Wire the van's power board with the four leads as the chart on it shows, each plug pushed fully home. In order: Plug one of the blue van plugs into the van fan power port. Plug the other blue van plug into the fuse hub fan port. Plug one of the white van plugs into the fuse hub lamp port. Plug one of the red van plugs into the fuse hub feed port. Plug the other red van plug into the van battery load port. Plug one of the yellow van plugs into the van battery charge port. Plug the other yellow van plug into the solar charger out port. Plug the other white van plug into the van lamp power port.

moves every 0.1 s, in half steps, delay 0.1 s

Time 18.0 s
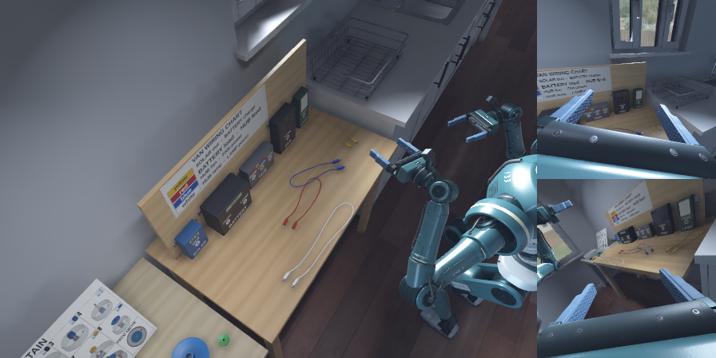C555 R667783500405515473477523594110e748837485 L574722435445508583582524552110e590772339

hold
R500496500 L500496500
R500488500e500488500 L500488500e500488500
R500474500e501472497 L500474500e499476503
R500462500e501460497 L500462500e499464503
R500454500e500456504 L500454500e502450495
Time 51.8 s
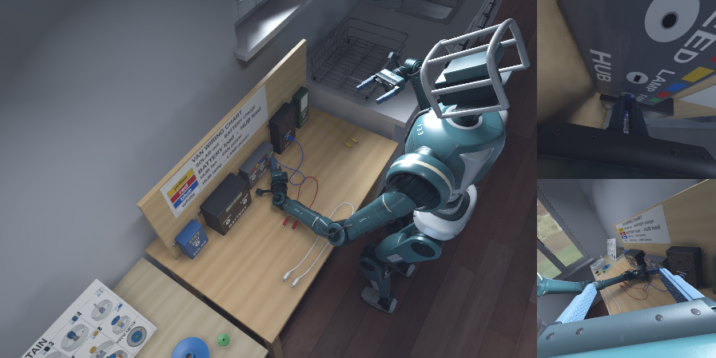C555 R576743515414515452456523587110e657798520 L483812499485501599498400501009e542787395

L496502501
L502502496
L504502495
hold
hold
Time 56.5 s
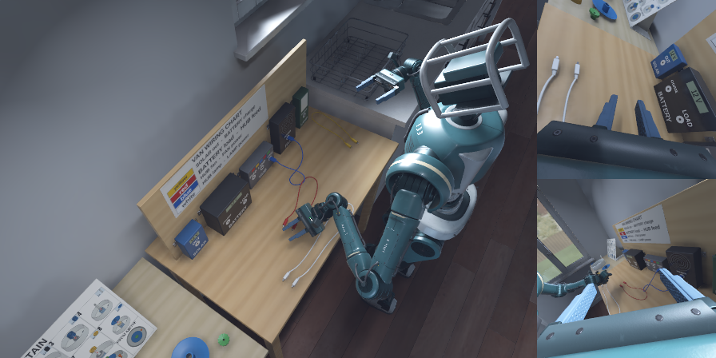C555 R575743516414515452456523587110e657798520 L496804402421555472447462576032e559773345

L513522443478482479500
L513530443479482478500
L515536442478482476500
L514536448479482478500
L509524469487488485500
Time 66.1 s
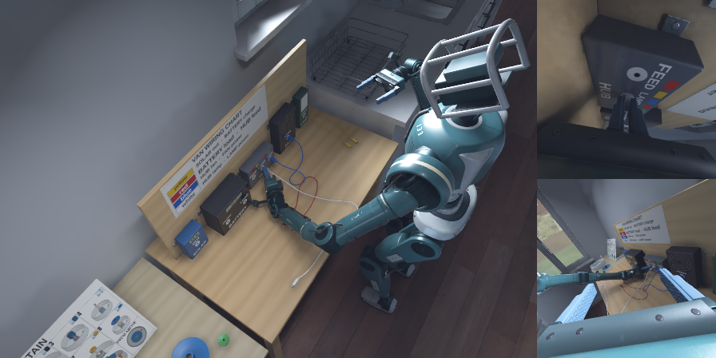C555 R576743516414515452456523587110e657798520 L474812487471501596499400501009e530773384

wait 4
L502502499
L503502498
hold
hold
L500502500
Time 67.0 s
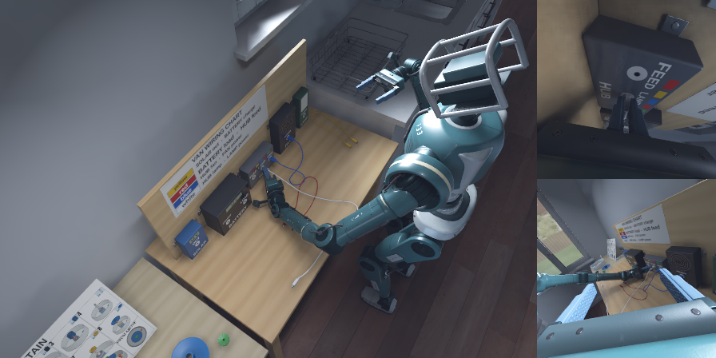C555 R575743516414515452456523587110e657798520 L474812487470501595498400501009e530774383

L497502502499500498516
hold
hold
hold
hold
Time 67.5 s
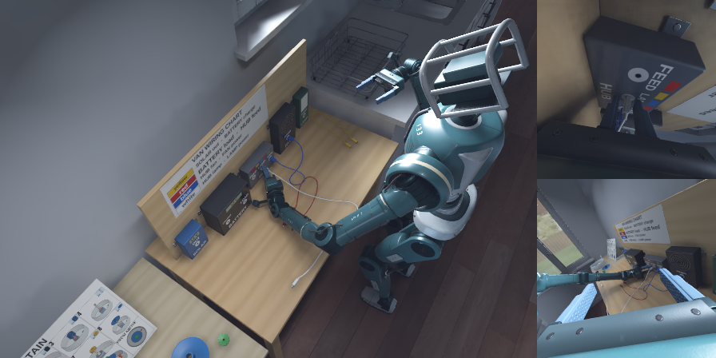C555 R575743516414515452456523587110e657798520 L474813487470502595498400501025e530773383

hold
hold
hold
L498498501
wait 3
L504494478
L508486457
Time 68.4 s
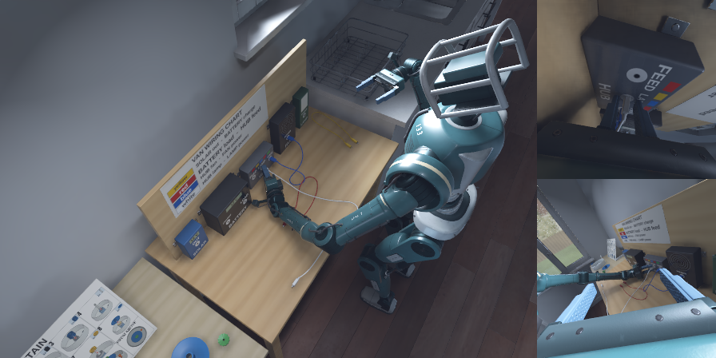C555 R575743516414515452456523587110e657798520 L474812487470502595498400501025e530773383

L514474448498502504500e498472440
L520462453497504507500
L522458459493506510500
L523460464491510514500
L518466467487514519500
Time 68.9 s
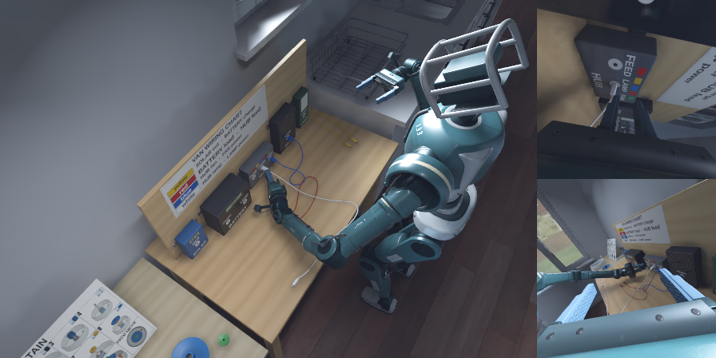C555 R575743516414515452456523587110e657798520 L479804474473504596504400506025e531766368

L513474473485516523500
L506480481483516524500
L499486486483516524500
L495486486483516524500
L493484487483516527500
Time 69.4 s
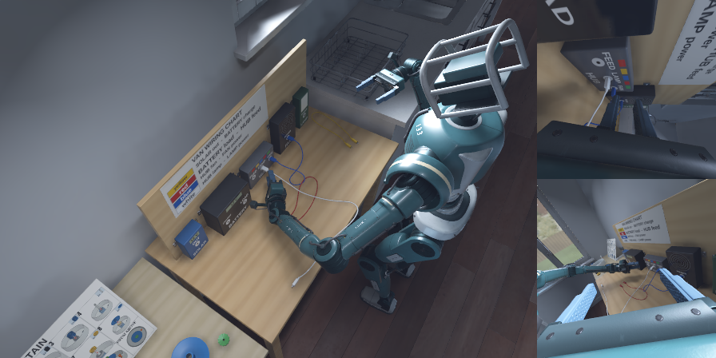C555 R575743516414515452456523587110e657798520 L481798468485514598527405518025e528755361

L493482487482516526500
L495482486482518526500
L497480485482516526500
L498480484482516526500
L503480480482516526500
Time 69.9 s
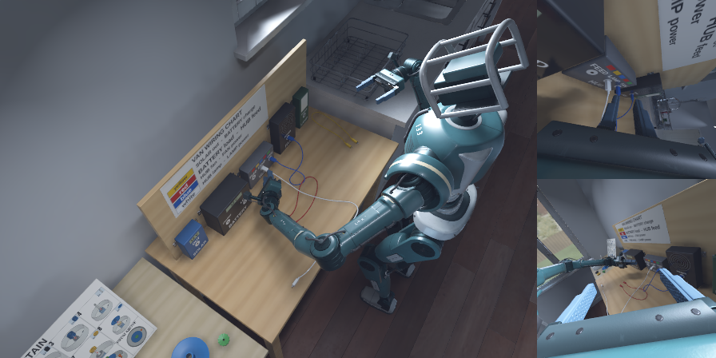C555 R575743516414515452456523587110e657798520 L479793464494528596552419527025e525746359

L508482477482516526500
L513482473482516526500
L519482472483516524500
L522480469483516524500
L527480466482518526500
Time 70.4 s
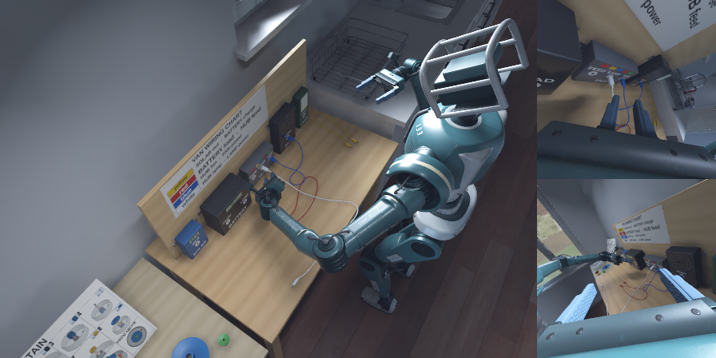C555 R575743516414515452456523587110e657798520 L483788457499543590574439530025e526737354

L529482465482518526500
L533482464482516526500
L535482463482516526500
L535480460482516526500
L538480458482516526500
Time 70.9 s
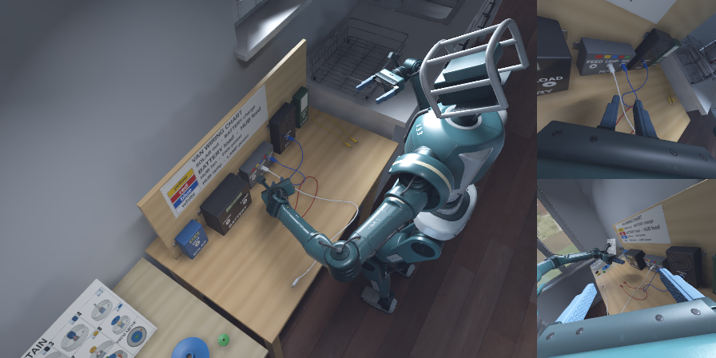C555 R575743516414515452456523587110e657798520 L491783447500558581590464525025e533730345

L540480459483516524500
L543482457482518526500
L542482455482518526500
L542480455482516526500
L540480459483516524500
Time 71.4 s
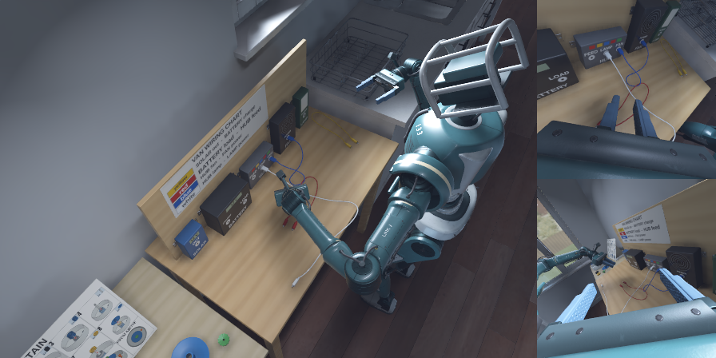C555 R575743516414515452456523587110e657798520 L502778436496571571599491514025e544726335

L526488474491510514500
hold
hold
hold
hold
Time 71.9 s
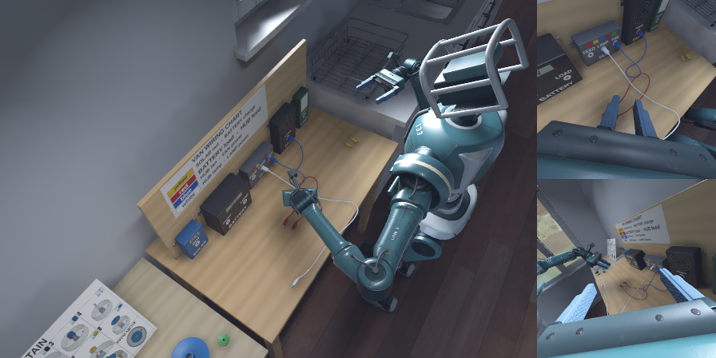C555 R575743516414515452456523587110e657798520 L506776431494574567600501509025e550725331

B499502500
B499506500
B499511500
B500515500
B499520500
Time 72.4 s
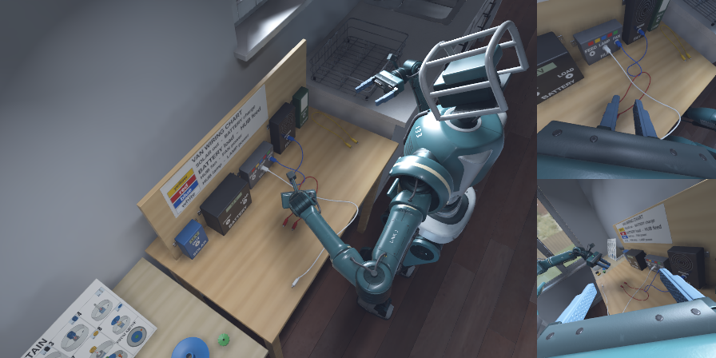C555 R574743513414515452456523587110e656798518 L505776428494574567600500509025e549725329

B499524500
B499527500
B499529500
B498532500
B498534500
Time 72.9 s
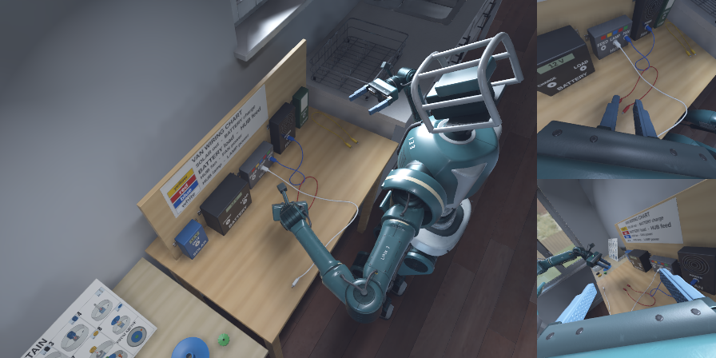C555 R566743501414515452456524587110e649798507 L497776417494574567600500509025e541725318

B498537500
B498538500
B498538500
B498538500
B498537500
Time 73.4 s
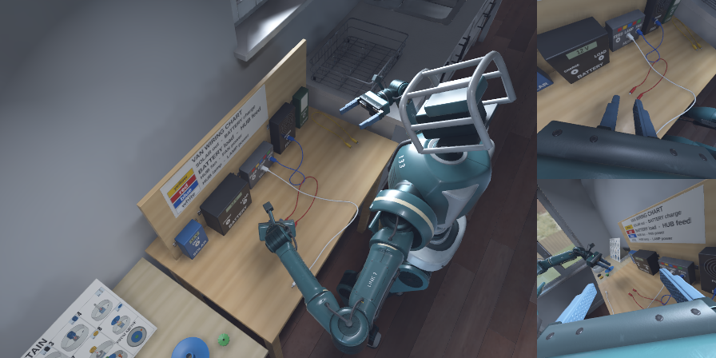C555 R555743484414515452456523587110e638798490 L486776400494574567600500509025e531725302

B499536500
B499535500
B498533501
B498529501
B499526500
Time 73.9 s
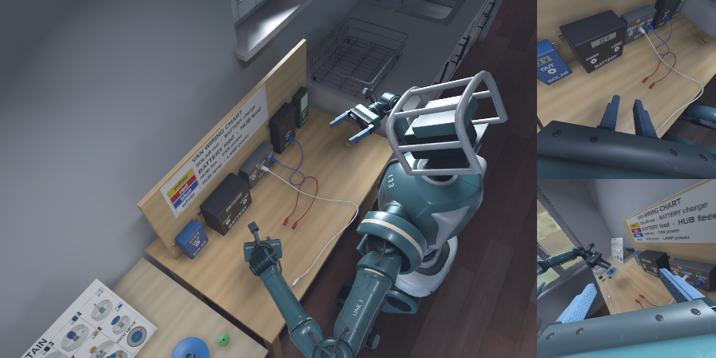C555 R545743468414515452456523586110e628798474 L476776383494574567600500509025e521725285

B499523499
B499520500
B499516500
B499512500
B500507500
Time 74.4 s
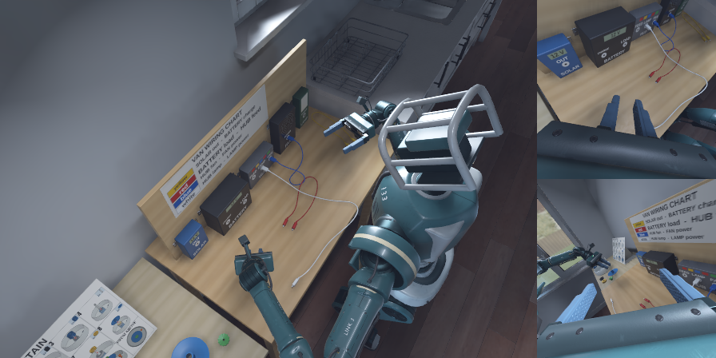C555 R539743459414515452456523587110e621798464 L470776374494574567600500509025e514725275

hold
hold
hold
hold
hold
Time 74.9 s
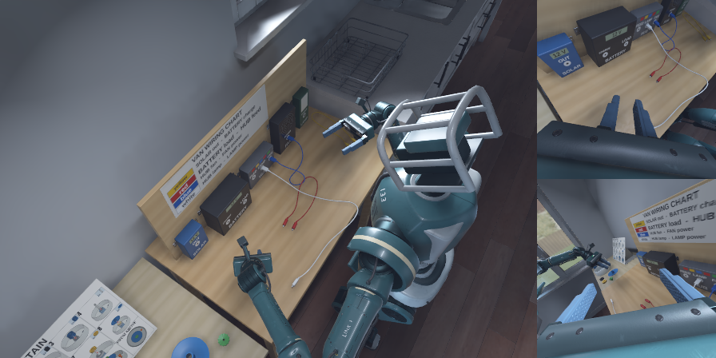C555 R539743458414515452456523587110e620798463 L470776374494574567600500509025e513725274

hold
R497500500500498500500
R491500494501496502500
R485500489501492502500
R477500482501488502500e487494512
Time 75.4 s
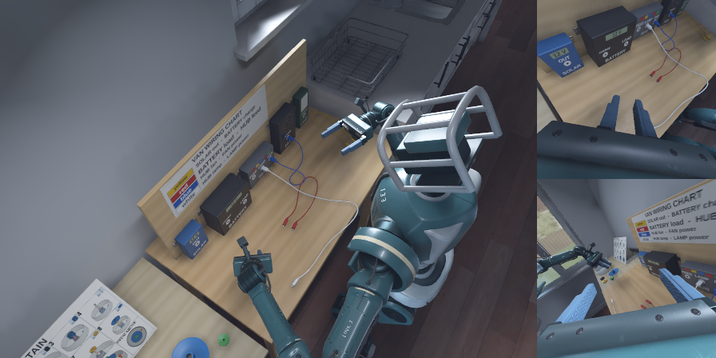C555 R537743457415515450454523586110e619798463 L470776374494574567600500509025e513725274

R470500475502484503500e484492519
R463502470502482503500e476490522
R457504464504480502500e470488524
R451510456506476501500e467484526
R448516449507474503500e465480527
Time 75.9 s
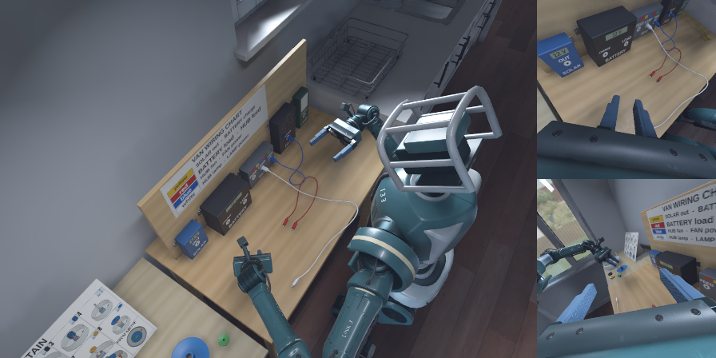C555 R527743449424515437439519577110e613796468 L470776374494574567600500509025e513725274

R447524444508474501500e465478530
R446532443510476497500e463474531
R448542441514476495500e462470532
R451554442515476494500e462468532
R453568445517478493500e465466533
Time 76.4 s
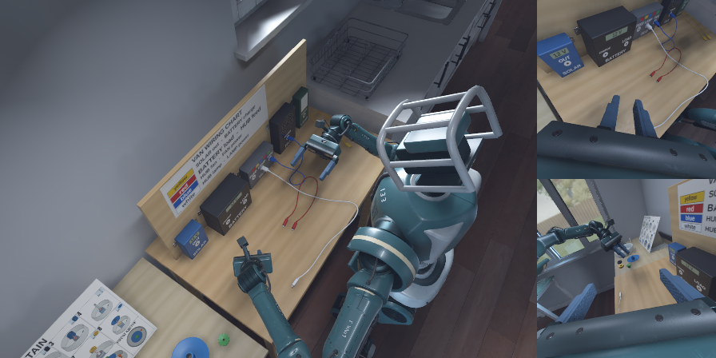C555 R513752434442523422423514562110e603789476 L470776374494574567600500509025e513725274

R457578450520480493500e465464533
R462588458523482491500e466462532
R469598471525484490500e469460529
R475602486526488491500e474458529
R480604502527490490500e475460528
